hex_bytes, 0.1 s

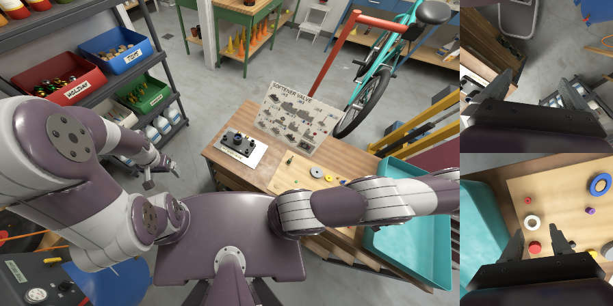R 608 789 101, -2 100 1, -84 -2 54, 52. L -258 577 222, 0 100 0, -100 0 -3, 94. Base. Camera 858, 0 88 48, 100 0 0

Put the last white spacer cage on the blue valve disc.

8077E984C80080080071F800800800800800800000800800800
